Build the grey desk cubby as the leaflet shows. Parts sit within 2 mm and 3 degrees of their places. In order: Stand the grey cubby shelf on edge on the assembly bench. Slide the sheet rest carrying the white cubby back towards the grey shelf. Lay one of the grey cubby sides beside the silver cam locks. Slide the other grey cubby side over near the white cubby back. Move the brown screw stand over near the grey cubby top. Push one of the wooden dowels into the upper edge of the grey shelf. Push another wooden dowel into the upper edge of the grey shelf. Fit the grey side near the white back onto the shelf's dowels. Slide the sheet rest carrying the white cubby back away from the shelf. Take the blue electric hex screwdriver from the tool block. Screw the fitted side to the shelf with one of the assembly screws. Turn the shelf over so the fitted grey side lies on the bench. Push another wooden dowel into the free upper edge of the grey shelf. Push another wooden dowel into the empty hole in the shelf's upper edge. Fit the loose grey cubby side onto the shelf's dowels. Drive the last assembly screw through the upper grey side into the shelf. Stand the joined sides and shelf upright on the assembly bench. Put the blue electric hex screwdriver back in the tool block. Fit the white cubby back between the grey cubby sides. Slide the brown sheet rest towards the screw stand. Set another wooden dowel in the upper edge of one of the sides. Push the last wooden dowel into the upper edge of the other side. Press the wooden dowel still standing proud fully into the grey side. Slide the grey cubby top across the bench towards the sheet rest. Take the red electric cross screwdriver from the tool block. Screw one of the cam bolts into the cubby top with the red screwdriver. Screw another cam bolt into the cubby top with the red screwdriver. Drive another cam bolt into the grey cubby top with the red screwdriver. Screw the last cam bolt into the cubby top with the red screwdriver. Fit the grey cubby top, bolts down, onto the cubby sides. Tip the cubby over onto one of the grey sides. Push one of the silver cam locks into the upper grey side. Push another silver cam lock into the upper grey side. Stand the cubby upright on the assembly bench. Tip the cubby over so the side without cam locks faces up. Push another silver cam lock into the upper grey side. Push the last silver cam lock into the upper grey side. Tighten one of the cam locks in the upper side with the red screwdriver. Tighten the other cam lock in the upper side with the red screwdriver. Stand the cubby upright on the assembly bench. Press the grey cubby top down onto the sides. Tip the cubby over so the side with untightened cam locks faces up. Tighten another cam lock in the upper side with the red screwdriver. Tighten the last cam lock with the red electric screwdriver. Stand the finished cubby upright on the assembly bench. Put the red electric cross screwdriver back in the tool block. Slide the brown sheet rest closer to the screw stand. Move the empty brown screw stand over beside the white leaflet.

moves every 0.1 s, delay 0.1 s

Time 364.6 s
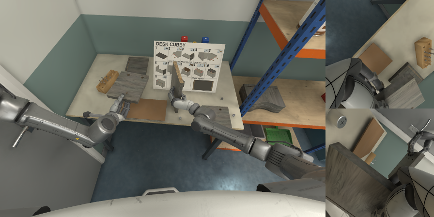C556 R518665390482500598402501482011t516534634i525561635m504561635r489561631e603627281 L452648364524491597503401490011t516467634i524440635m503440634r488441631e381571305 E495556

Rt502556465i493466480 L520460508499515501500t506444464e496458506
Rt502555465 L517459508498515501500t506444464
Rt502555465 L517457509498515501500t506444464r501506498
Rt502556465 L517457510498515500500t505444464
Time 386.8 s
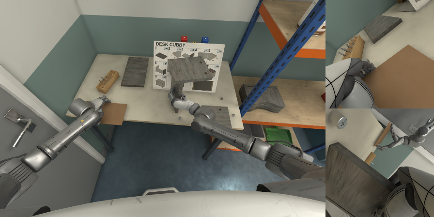C556 R518666390482501598402501482011t516534634i525561635m507561635r489561631e602627282 L410697372500600499492499400104t506535617i525369622m507366620r489370621e388623265 E495556

Rt502556465 L499498499t500501499i500499499m500499499r500499499
Rt502556465 L499495499t500502499i500499499m500499499r500499499
Rt502556464 Lm500498498r500498499
Rt502556464 Li500499499
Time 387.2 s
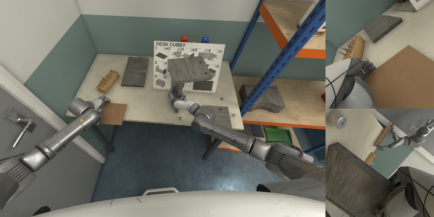C556 R518666390482501598402501482011t516534634i525561635m507561635r489561631e603628282 L410696372500600498492498400104t506537617i526368621m507365619r489369619e387622265 E495556

Rt502556464 Lt500499500i500497497r500497497
Rt502556465 Li499495496m499499499r500494494
Rt502556465
Rt502556464
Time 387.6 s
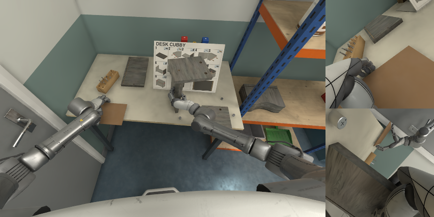C556 R518666390482501598402501482011t516534634i525561635m507561635r489561631e603628282 L410696372500600498492498400104t506536617i525364618m507363618r489364615e387622265 E495556

Rt502556464 L501499500m500499500
Rt502556464
Rt502556465
Rt502556465
Rt502556464
Rt502556464
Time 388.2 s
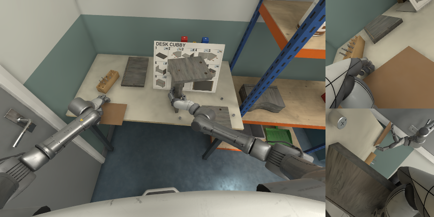C556 R518666390482501598402501482011t516534634i525561635m507561635r489561631e603628282 L410696372500600498492498400104t506535617i525363617m507362617r489362613e387622265 E495556

Rt502556464 L500491499
Rt502556465 L500479499
Rt502556465 L500468500
Rt502556464 L501463499
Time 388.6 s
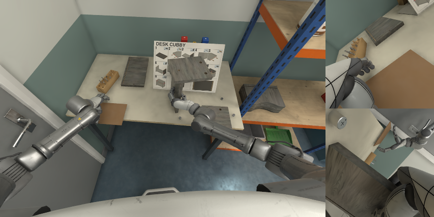C556 R518666390482501598402501482011t516534634i525561635m507561635r489561631e603628281 L410691372500600498492498400104t506535617i525363617m507362617r489362613e385621265 E495556

Rt502556464 L500464499
Rt502556464 L501469499
Rt502556464 L500479500
Rt502556465 L500490499
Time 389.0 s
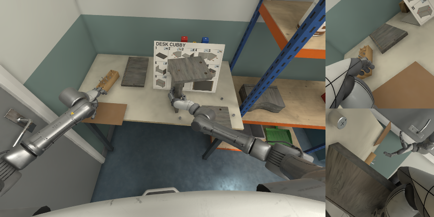C556 R518666390482501598402501482011t516534634i525561635m507561635r489561631e603628282 L411677372500600498492498400104t506535617i525363617m507362617r489362613e380617264 E495556

Rt502556465
Rt502556464
Rt502556464
Rt502556464 Lt500500501i500501501
Rt502556465 Lt500495505i500507508m500504504r500502502
Rt502556465 Lt501486511i500516514m500512511r500508508
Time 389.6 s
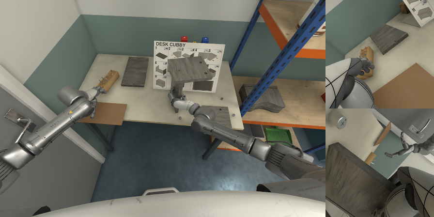C556 R518666390482501598402501482011t516534634i525561635m507561635r489561631e603628282 L410676372500600498492498400104t506536617i525363617m507362617r489362613e379616265 E495556

Rt502556464 Lt502480512i500522515m500520515r500514513
Rt502556464 Lt502480511i500519511m500515512r500517513
Rt502556464 Lm500514508r499512508
Rt502556465 Lr500512506
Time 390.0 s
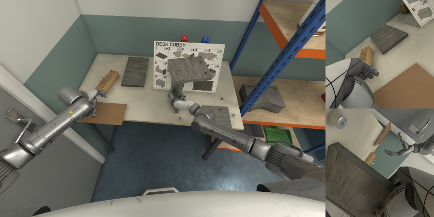C556 R518666390482501598402501482011t516534634i525561635m507561635r489561631e603628282 L410676372500600498492498400104t508517630i525383633m507379632r489375625e379616265 E495556

Rt502556465
Rt502556464
Rt502556464 L500498500501500500500
Rt502556464 L499496502503502502500
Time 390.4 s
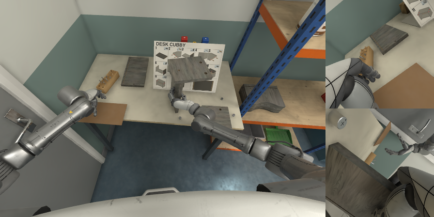C556 R518666390482501598402501482011t516534634i525561635m507561635r489561631e603628282 L411676372500600498492498400104t509510633i525388635m506387636r489387631e379616265 E495556

Rt502556465 L498492506505505505500
Rt502556465 L496487511509509509500e495493505
Rt502556464 L495482515512513513500e493491505
Rt502556464 L495477518516517516500e492490504
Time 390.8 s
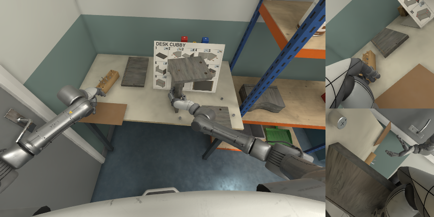C556 R518666390482501598402501482011t516534634i525561635m507561635r489561631e603628282 L409674375493600505485504401104t509510633i525388635m506387636r489387631e378615265 E495556

Rt502556464 L498470520519521520500e492489504
Rt502556465 L503465520521526524500e491487504
Rt502556465 L510460520523530528500e490486505
Rt502556464 L519456518525535532500e489484507
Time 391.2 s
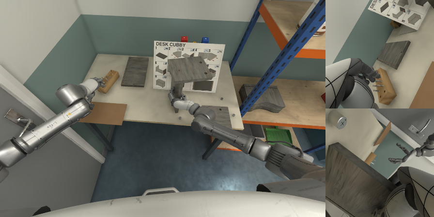C556 R518666390482501598402501482011t516534634i525561635m507561635r489561631e603628282 L407662384472590534454519413104t509510633i525388635m506387636r489387631e374610266 E495556

Rt502556464 L530455513526540536500e489481508
Rt502556464 L541456505527544540500e489478510
Rt502556465 L551460495528548544500e489476511
Rt502556465 L556471483528551546500e489474512
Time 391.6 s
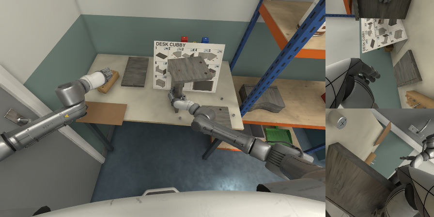C556 R518666390482501598402501482011t516534634i525561635m507561635r489561631e603628282 L419642392467551579409507458104t509510633i525388635m506387636r489387631e369602269 E495556

Rt502556464 L557486469527555549500
Rt502556464 L552504455525557551500
Rt502556464 L543519443524561552500e491472511
Rt502556465 L534527437523565553500e495471516
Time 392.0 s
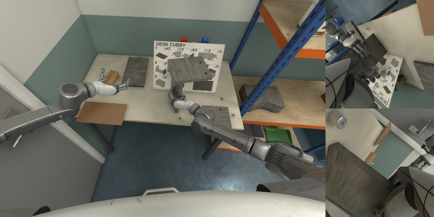C556 R518666390482501598402501482011t516534634i525561635m507561635r489561631e603628282 L443634381518509598419445520104t509510633i525388635m506387636r489387631e364590273 E495556

Rt502556465 L530525438522570551500
Rt502556464 L528512448520571547500
Rt502556464r501490496 L522500460517568542500
Rt502556465 L509492471514564539500
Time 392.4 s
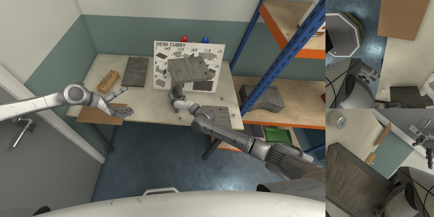C556 R518666390482501598402501482011t516534634i525561635m507561635r489561631e603627282 L460644355585523548508405531104t509510633i525388635m506387636r489387631e364577282 E495556

Rt502556465 L493489479511560539500
Rt502556464m499484492r500491496 L477485488508555540500
Rt502556464 L466479497506549540500
Rt502556464 L459472504505543539500
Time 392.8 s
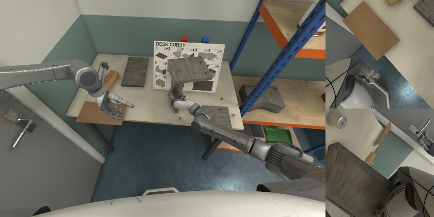C556 R518666390482500598402501482011t516534634i525561635m507561635r490561631e603628281 L456642343572567483565426481104t509510633i525388635m506387636r489387631e371559299 E495556

Rt502556465 L457465510503537538500e525459524
Rt502556465 L459460514501531536500e524462520
Rt502556465 L463456515500525534500e522465516
Rt502556465 L468455514500519531500e519468512
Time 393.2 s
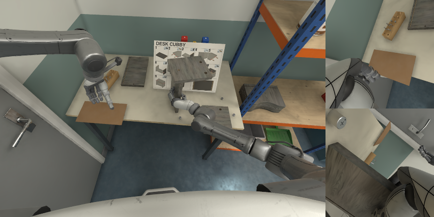C556 R518665390482500598402500482011t516534634i525561635m508561635r490561631e603628281 L436630346513592462573466440104t509510633i525388635m506387636r489387631e379541308 E495556

Rt502556465 L474458511500515527500
Rt502556465 L479462509500511522500
Rt502556465 L484468507500508517500
Rt503556465 L490477505500505512500
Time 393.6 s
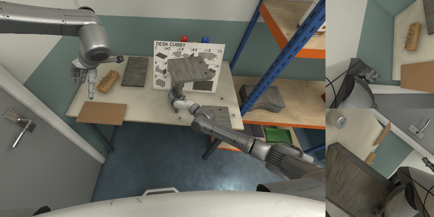C556 R518665390482500598402500482011t516534634i525561635m508561635r490561631e603628281 L422613351469588465565492425104t509510633i525388635m506387636r489387631e386529311 E495556

Rt503556465 L495487502500503508500
Rt503556465 L498494500e504501503
Rt503556465
Rt503556465
